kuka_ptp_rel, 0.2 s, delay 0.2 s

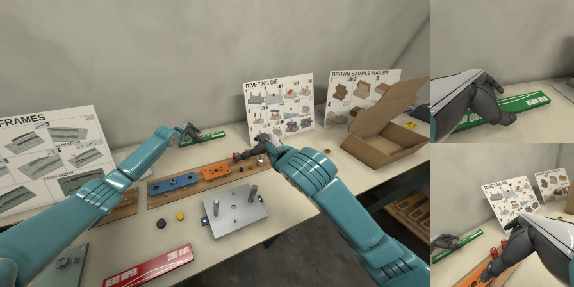R joints 49 22 -44 128 9 -89 104, 538 -41 165, 38 66 -65, 86 -50 0, 72, tips 15 -12 123, 16 105 124, 6 44 75. L joints 55 22 -35 67 31 -40 70, 738 180 30, 37 -64 -67, -87 -50 0, 35, tips 15 -13 124, 15 -81 125, 6 -44 74. Torso joints 232. Base. Head 9 42. Camera 182 13 493, 73 12 -67, 16 -99 0

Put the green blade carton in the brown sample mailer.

R: PTP_REL {A1 0.00, A2 0.01, A3 0.02, A4 -0.05, A5 0.03, A6 0.05, A7 -0.01}
R: GRIP(71.9)
L: PTP_REL {A1 0.00, A2 -0.12, A3 -0.03, A4 -0.41, A5 0.09, A6 0.32, A7 -0.20}
L: GRIP(35.4)
L: SET_thumb({thumb_x 0.0, thumb_y 1.7, thumb_z 0.0})
L: SET_index({index_x 0.0, index_y -1.7, index_z 0.0})
